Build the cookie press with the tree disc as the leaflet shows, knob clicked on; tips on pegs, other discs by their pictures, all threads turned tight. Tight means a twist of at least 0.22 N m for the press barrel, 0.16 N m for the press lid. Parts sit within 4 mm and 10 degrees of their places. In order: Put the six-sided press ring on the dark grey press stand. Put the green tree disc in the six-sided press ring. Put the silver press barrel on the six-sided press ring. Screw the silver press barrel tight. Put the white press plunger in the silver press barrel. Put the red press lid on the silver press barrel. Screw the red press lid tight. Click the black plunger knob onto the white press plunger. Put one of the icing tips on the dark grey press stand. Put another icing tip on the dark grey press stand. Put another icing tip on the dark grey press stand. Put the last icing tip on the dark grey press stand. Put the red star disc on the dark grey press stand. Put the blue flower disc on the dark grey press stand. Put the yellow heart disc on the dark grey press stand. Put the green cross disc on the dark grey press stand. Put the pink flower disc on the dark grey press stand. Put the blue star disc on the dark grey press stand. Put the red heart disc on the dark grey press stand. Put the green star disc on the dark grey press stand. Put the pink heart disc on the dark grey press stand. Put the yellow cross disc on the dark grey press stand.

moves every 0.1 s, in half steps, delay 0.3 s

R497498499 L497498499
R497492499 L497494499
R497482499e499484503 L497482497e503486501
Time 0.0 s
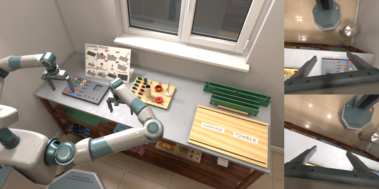C550 R456776443500600500401500516128e506721375 L359751473500600500401500517128e276698472

R497464499e499466503 L497466497e503468501
R497448497e499452503 L497448497e503454501
R497434497e500446504 L497436497e504446499
R499438498e500448504 L497438499e504448499
R499444498e500452504 L499446498e504452500
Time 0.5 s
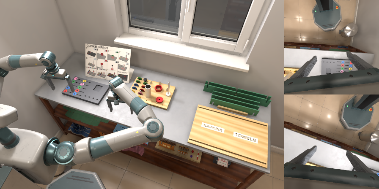C550 R456773443500600500401500516128e506718375 L359749473500600500401500517128e276696472

R499450498e500452504 L497450499e503454501
R497450499e500452504 L497450499e503454501
R497452499e500452504 L497452497e501456502
R497450497e500452504 L497452497e503454501
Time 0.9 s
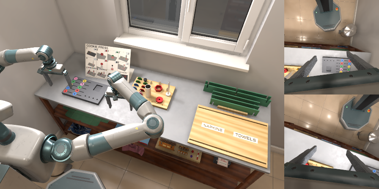C550 R456761443500600500401500516128e506707375 L359737473500600500401500517128e276684472

R497456497e499454503 L497458499e501458504
R497470499e501462502 L497470499e501468504
hold
hold
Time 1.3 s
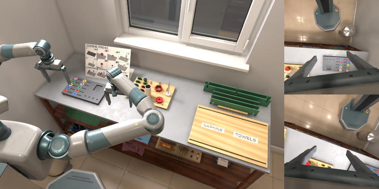C550 R456754443500600500401500517128e506700375 L359730473500600500401500517128e276677472

hold
hold
hold
hold
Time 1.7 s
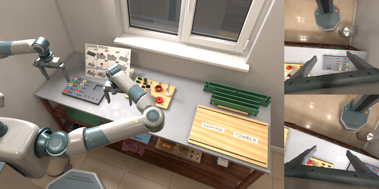C550 R456751443500600500401500517128e506695375 L359726473500600500401500517128e276673472

R497496497 B501498498
B505494493
B510487485
B515479476
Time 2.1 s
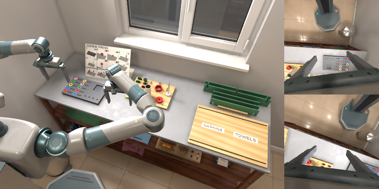C550 R456751443500600500401500517128e506695375 L359726473500600500401500517128e276673472

B519472469
B523465462
B527460456
B530455450
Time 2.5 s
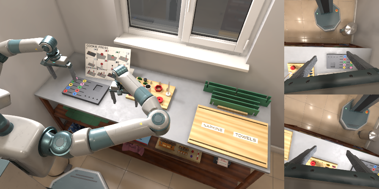C550 R472750439500600500403500523128e517695368 L377726476500600500403500523128e295673481

B533451445
B535447442
B536444439
B537442437
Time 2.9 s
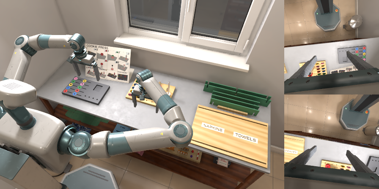C550 R502750429500600500407500536128e534695355 L413726478500600500407500536128e325673492

B537442436
B537443437
B536444439
B535447441
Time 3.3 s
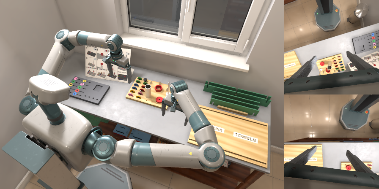C550 R543751408500600500415500553128e560695329 L465726472500600500415500553128e380673502

B533450444
B531454449
B527459455
B524465461
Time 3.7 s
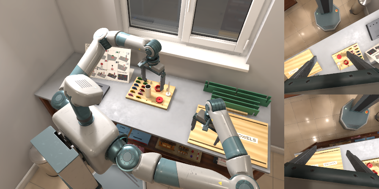C550 R582751376499600500428500569128e584695291 L519726455500600500428500569128e449673501

B520471467
B515478474
B510485483
B506492491
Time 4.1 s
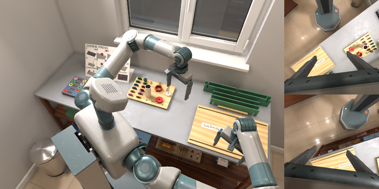C550 R602751353499600500437499577128e594695269 L549726439500600500437500577128e485673494

hold
hold
hold
hold
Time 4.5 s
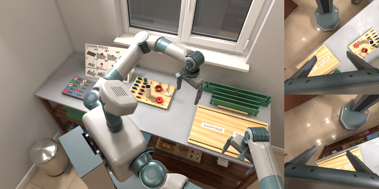C550 R607750346500600500439500580128e596695263 L556726434500600500439500580128e495673492

hold
hold
hold
hold
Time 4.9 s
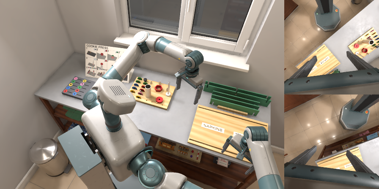C550 R606750346500600500439500579128e596695263 L556726435500600500439500580128e495673492

L483506528500494500500
L472516556500486500500
L458528587500478500500
R496498501 L449532607500474500500
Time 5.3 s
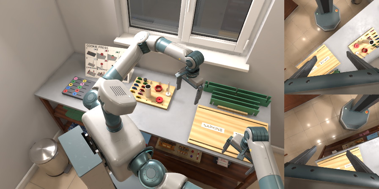C550 R606750346500600500439500580128e596695263 L556726435500600500439500579128e494673492

L444534618500472500500
L443536618500472500500e405532560
L443536618500470500500e403532554
L444536618500470500500e405532547
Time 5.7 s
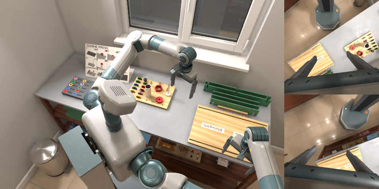C550 R606751346500600500439500579128e596695263 L549731450500600500429500571128e485677500

L445536620500470500500e408530540
L443538620502472499500
L443536620502472499500
L443536620503470501500
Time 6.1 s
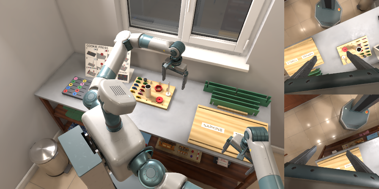C550 R606751346500600500439500580128e596695263 L539739474500600499416501555128e463684512

L443536620501470502500
L443536620500470500500
L443536618502472499500
L443536618502472499500e435520508
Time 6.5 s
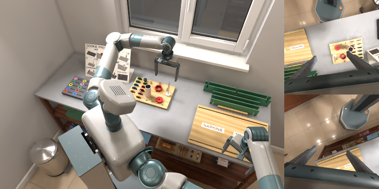C550 R606750346500600500439500580128e596695263 L530745493500600500409500541128e451689516

L444536618502470499500
L447534614502472499500
L454530597502476499500
L463524576503482501500
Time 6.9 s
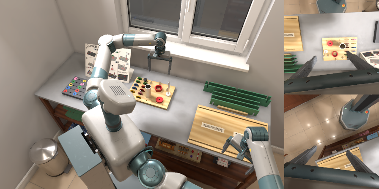C550 R606750346500600500439500580128e596695263 L520752514500600499403500524128e437694518

L477514545503488501500
L490504519
hold
hold
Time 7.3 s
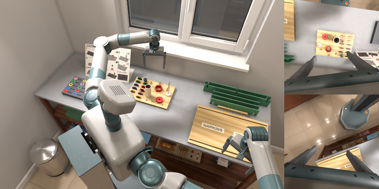C550 R606750347500600500439500580128e596695263 L513757531500600499400500510128e429697519

L499498498500500500500
hold
L497498499
hold
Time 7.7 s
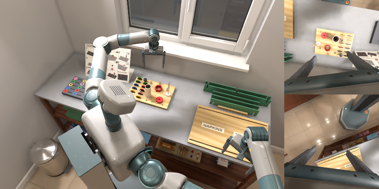C550 R606750346500600500439500580128e596695263 L512757532500600500400500508128e428698519

hold
L497496497
L497496497
L497496497
hold
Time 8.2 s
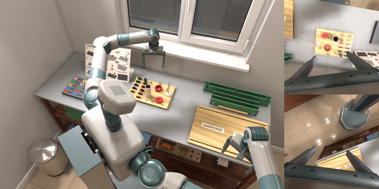C550 R606750347500600500439500580128e596695263 L512757532500600500400500508128e428698519

hold
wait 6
L507526502500490500489
L517556504500480500472
L526590507500470500500
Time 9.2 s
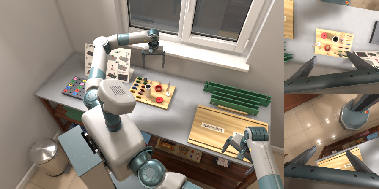C550 R606750347500600500439500580128e596695263 L512757532500600500400500508128e428698519

L533610507500464500486
L533622509502462499500e539546500
L531624508501464497492e540546499
L526626505501470497500
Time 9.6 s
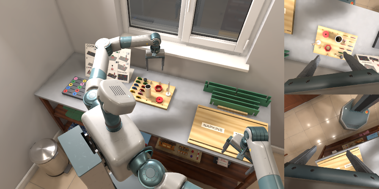C550 R606750346500600500439500580128e596695263 L516771533499600500400499492086e432703519

L520626503501474497496
L516626502501482497500
L510622503502488499500
L504604500
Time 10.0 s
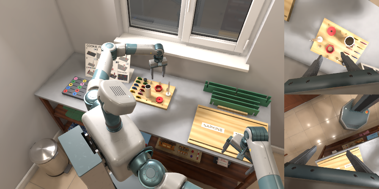C550 R606750346500600500439500580128e596696263 L521794534500600500404500473074e439712519

L500580500
L497546499501498497500
L497520499
hold
